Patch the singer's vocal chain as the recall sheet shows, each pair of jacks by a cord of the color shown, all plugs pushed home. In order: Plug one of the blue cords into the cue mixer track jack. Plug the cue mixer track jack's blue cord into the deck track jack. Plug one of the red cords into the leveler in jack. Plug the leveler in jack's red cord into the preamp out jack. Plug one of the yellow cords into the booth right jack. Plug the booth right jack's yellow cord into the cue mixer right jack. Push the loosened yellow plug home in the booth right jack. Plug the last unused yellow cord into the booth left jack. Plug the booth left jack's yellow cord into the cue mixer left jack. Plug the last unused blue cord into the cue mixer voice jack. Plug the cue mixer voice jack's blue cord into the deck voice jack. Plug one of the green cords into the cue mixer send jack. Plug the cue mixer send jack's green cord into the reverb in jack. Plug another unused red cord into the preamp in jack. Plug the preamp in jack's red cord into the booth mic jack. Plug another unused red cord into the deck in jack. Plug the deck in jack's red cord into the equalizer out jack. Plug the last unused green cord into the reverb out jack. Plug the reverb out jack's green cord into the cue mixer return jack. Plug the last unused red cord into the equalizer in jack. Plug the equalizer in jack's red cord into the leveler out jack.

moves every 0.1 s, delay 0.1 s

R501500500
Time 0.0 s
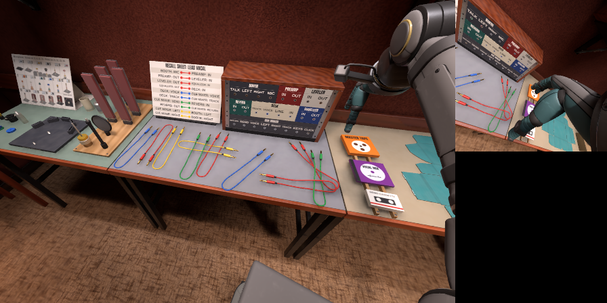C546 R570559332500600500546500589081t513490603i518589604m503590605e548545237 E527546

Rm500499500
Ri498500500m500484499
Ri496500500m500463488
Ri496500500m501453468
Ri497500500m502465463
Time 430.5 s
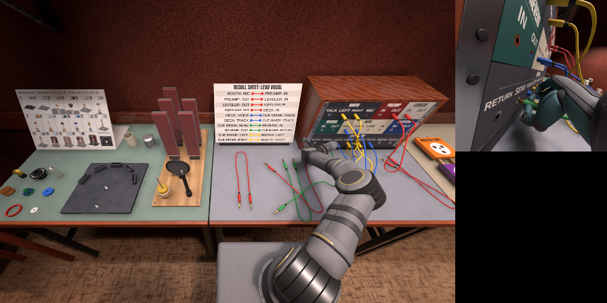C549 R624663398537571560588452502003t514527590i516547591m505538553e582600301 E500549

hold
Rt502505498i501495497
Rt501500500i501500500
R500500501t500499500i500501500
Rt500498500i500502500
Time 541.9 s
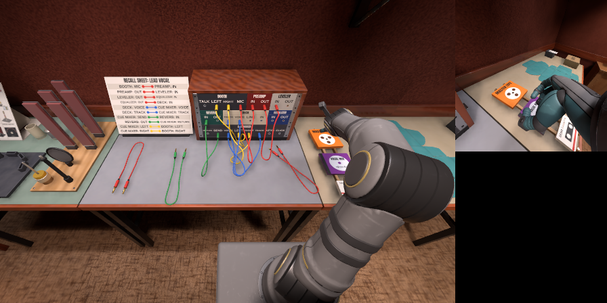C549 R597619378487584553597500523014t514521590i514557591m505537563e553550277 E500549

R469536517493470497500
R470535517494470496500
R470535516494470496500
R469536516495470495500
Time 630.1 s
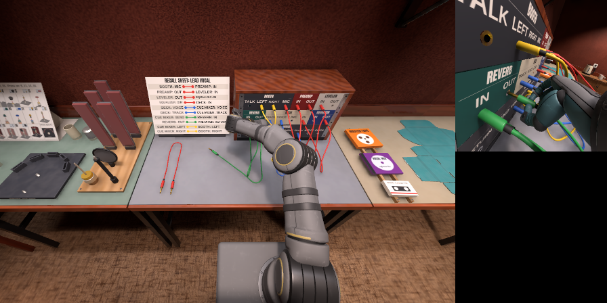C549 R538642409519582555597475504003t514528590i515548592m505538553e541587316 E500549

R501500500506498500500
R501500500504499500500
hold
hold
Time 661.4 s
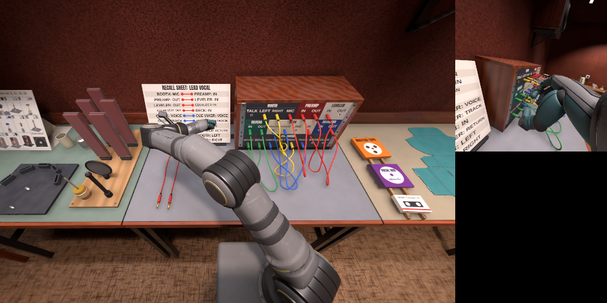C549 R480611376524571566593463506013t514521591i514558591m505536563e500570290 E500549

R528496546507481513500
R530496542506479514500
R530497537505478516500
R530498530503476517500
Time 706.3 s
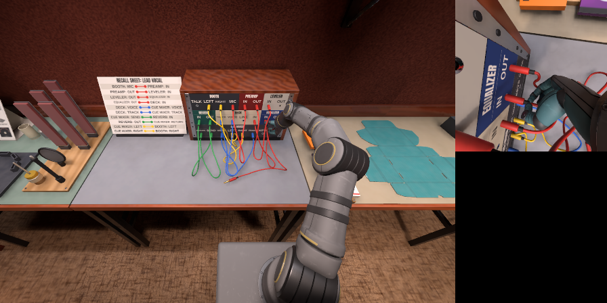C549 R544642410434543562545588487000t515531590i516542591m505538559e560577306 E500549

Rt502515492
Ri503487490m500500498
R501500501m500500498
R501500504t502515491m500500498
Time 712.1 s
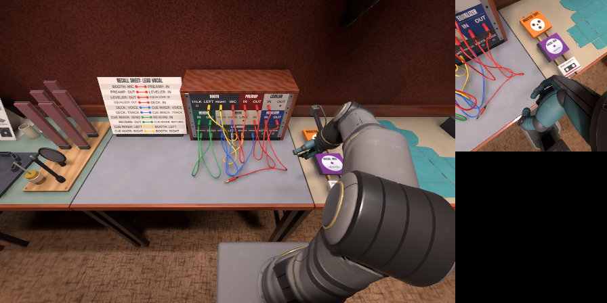C549 R555615341431572502568565534014t514521591i514558592m505537563e536544261 E500549

R486532501506471488500
R486532501507471488500
R486532501508471489500
R486532501510471490500
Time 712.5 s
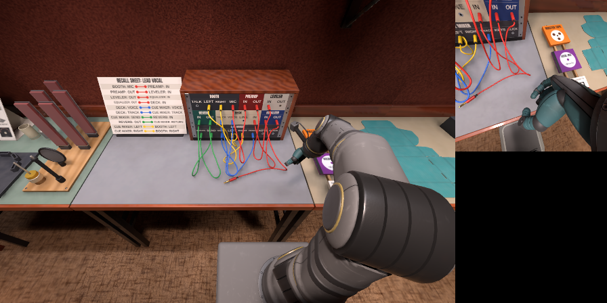C549 R551626340444581486561553559014t514521591i514558592m505537563e537544261 E500549

R485532502510471491500
R485532504511471492500
R485532507511471492500
R486530513512471493500e531506514
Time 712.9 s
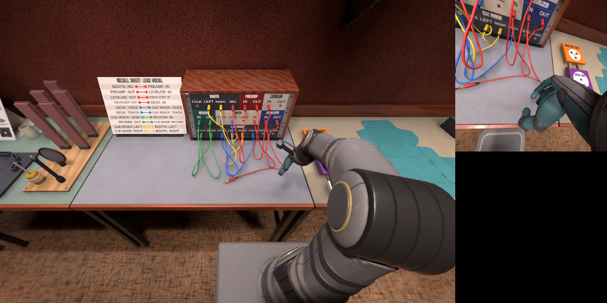C549 R547637340459589479543539581014t514521591i514558592m505537563e539545263 E500549

R488526520513471494500
R489522528513471496500
R490519534514471497500
R488522536514471498500
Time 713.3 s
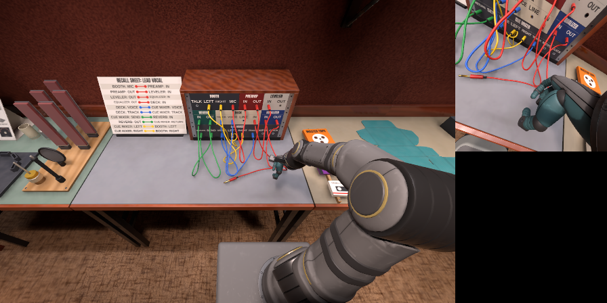C549 R543646345473594480515525596014t514521591i514558592m505537563e551547268 E500549

R487527536514471498500
R483533535513472499500
R482537534512474500500
R483535529510480501500
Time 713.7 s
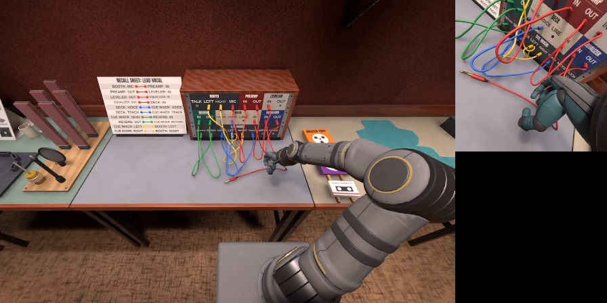C549 R539654357481597487483510598014t514521591i514558592m505537563e566556279 E500549

R486529523507487501500
R490520515
R493513510
R496508506
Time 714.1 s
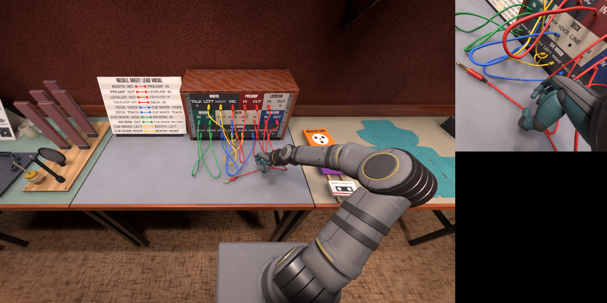C549 R534664366482598492465501594014t514521591i514558592m505537563e574568290 E500549

R498504504
R500502502
hold
hold
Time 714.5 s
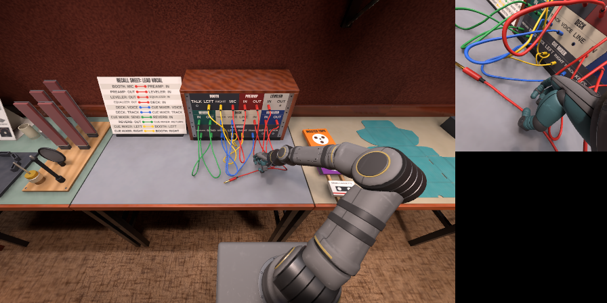C549 R533667367482598492465501594014t514521591i514558592m505537563e573570292 E500549

hold
R499503500t500502499i500498499
R497506500500500499500t501504499i501496499m500500498
R495511500501500499500t500501500i500499500m500500499
R494515500501501499500m500500501
R496518500501501499500m500500501
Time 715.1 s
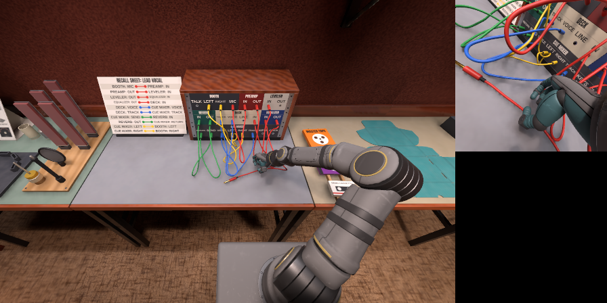C549 R532668367483598492465501594010t514523590i515555591m505537561e573570293 E500549

R496518500501501499500
R498516500
R499512500
R500508500
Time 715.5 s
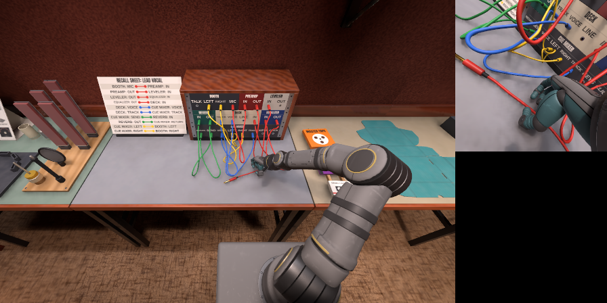C549 R531674367484598494466500594012t514522591i514556591m505537562e572572296 E500549

R500505500
hold
hold
hold
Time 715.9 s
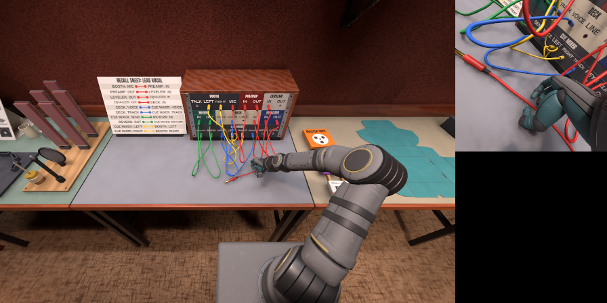C549 R530676367484599494466500594012t514522590i514556591m505537562e572574297 E500549

Rt501505500i501495500
hold
hold
Ri500496500
Ri500496501
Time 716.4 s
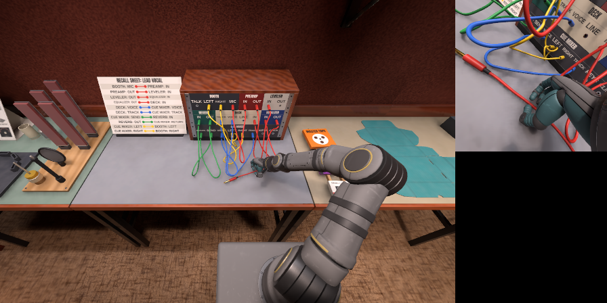C549 R530676367484599494466500594005t515527590i515551591m505537562e572574297 E500549

Rt500501501i500496501
Rt500502500i501495500
Rt500503500i501495500
Rt500504500i501495500
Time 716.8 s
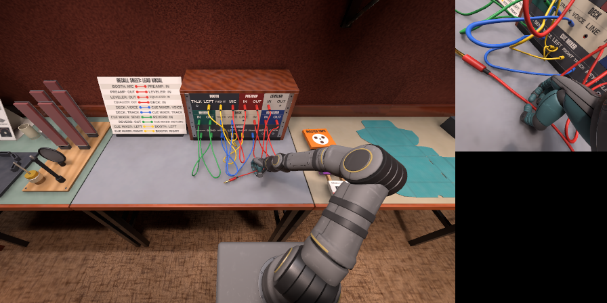C549 R530676367484599494466500594000t515528590i516546592m505537562e572574297 E500549

Ri500496500
Rt499504500i500495499
Rt499500500i500499500
Rt500504498i501495497m500500499
Rt501509496i502491495m500500497
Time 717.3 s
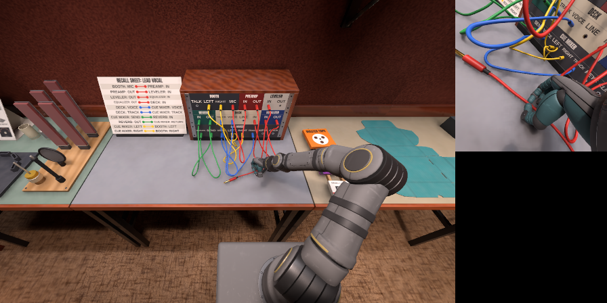C549 R530676368484599494466500594000t515530591i516544592m505537562e572574297 E500549

Rt501512494i502489493
Rm500500497
Rm500500497
hold
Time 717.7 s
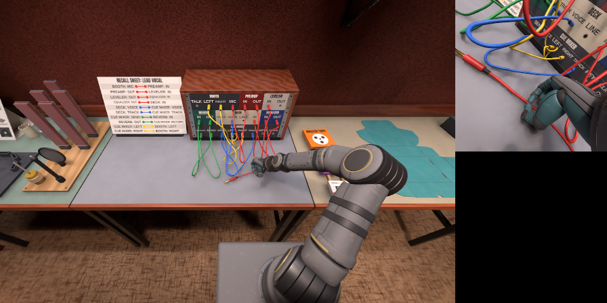C549 R530676367484599494466500594000t515530590i516544592m505537559e572574297 E500549

Rm500500497
hold
Rm500500498
Rm500500498
Rm500500498
Rm500501498
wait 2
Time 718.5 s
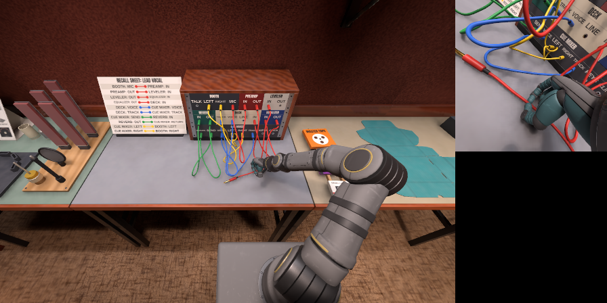C549 R530676367484599494466500594000t515530590i516544592m505538553e572574297 E500549

R501500499
R502498498
R505497495
R508497491
R514497485t501510495i502490494
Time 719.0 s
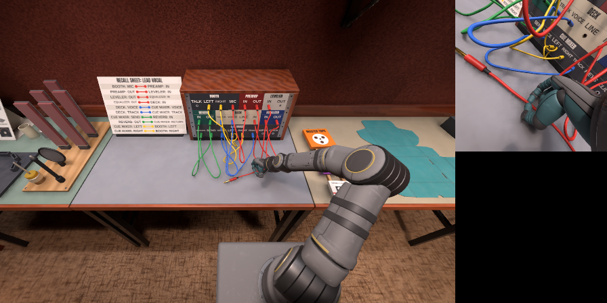C549 R531676366484598494466500594000t515530591i516544592m505538553e572573297 E500549

R519498480t500507497i501493496
R522499476t500506498i501494497
R523499474
R523500475t500506497i501494496
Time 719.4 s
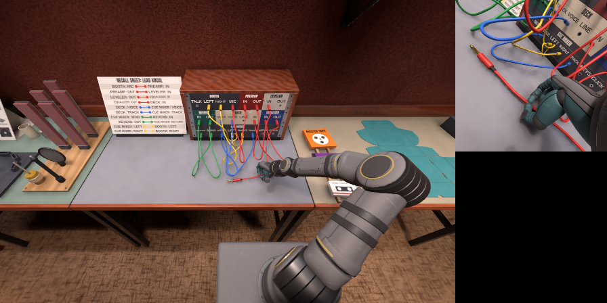C549 R537675360484599494466500594000t515530591i516544592m505538553e577572291 E500549

R522500476
R518500481
R514501485
R509501490
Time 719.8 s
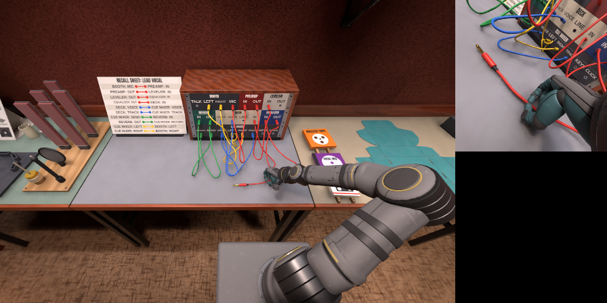C549 R544675353484599494466500594000t515530591i516544592m505538553e583572283 E500549

R506502494
hold
hold
R501501500
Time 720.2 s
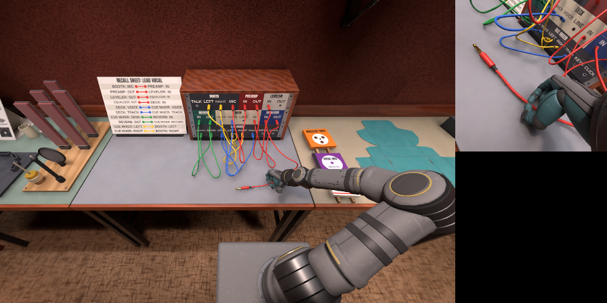C549 R546676350484598494466500594000t515530591i516544592m505538553e585572280 E500549

hold
hold
R500500500
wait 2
Rt500504499i501497498m500500501
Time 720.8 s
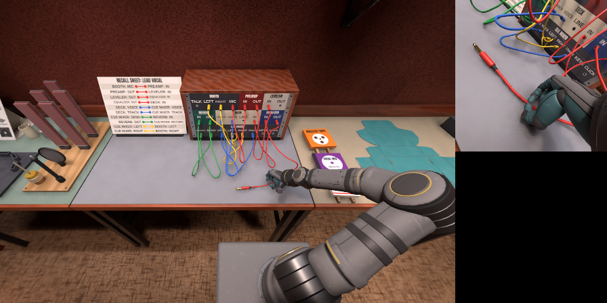C549 R546676350484598494466500594000t515530591i516544592m505538553e585572280 E500549

Rt499493503i499509502m500500502
Rt498482504i497523503m500500505
Rt498477504i497527502m500498507
Rt498479502i497525501m500499507
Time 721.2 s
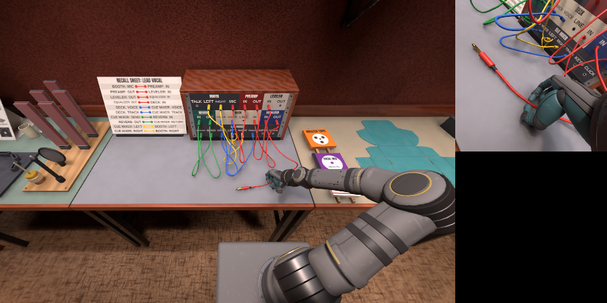C549 R546676350484598494466500594007t515526592i515552594m505538555e585572280 E500549

Rt498481500i498519499
Rt498484499i499513499
Rt498487499
Rt499491500i500502500
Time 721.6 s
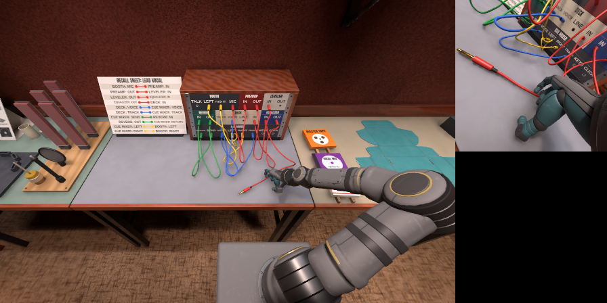C549 R546675351484599494466500594040t513506593i512579594m505537562e584572280 E500549

Rt500494500i500499500
Rt500497501i500496501
Rt501498501i501493501
Rt501500501i501492501
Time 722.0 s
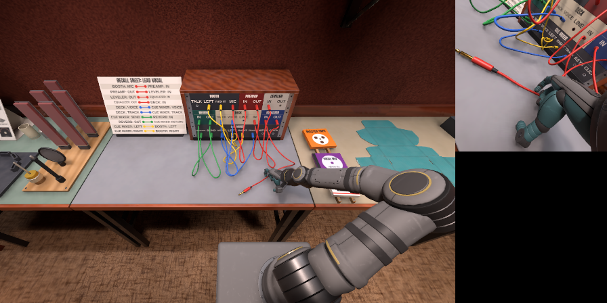C549 R546675351484599494466500594046t512500593i512580594m505537562e584572281 E500549

Rt502501501i501492501
Rt502502501
Rt502503501i500495501
Rt502503501
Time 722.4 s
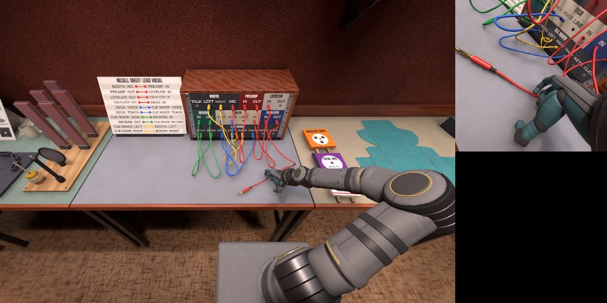C549 R546675351484599494466500594042t513501593i513573595m505537562e584572280 E500549

Rt501504501
R499503500
R499501500t500503500
R499497500t499503500
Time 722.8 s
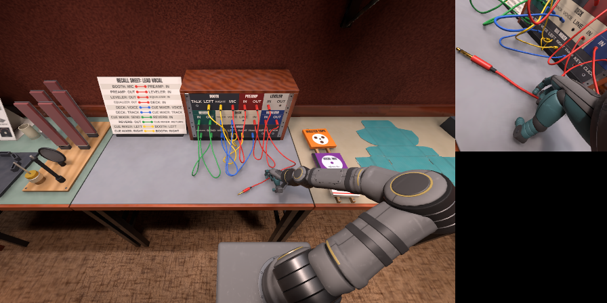C549 R546675351484599494466500594038t515504594i513572595m505537562e584572280 E500549

R499493500t498502500i500499500
R500485500t498501500
R502478501t498499500i500502500
R503474501
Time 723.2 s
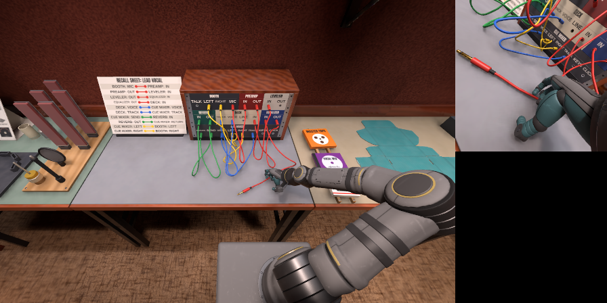C549 R546673350484598494466500594034t514507594i513570595m505537562e584571279 E500549

R504473502i500502500
R504475502
R503479502
R502484501
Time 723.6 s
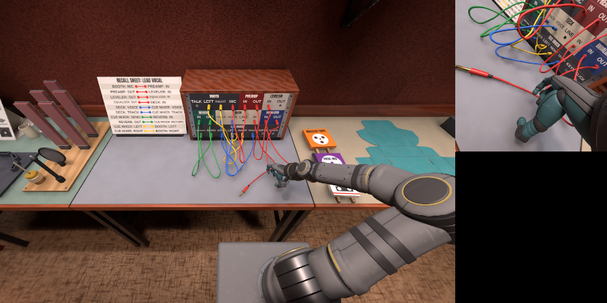C549 R547665351484599494466500594036t513506594i513572595m505537562e582566274 E500549

R501489501
R502493501
R501496501
hold
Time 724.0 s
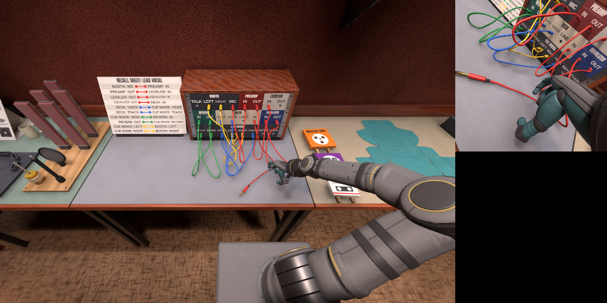C549 R547660351484598494466500594037t513506594i513572595m505537562e582564272 E500549

hold
hold
R496498501499499502500t500502498i500498497
R491495501499497504500t501508496i501492496
R485492501497495507500t501512497i501489497
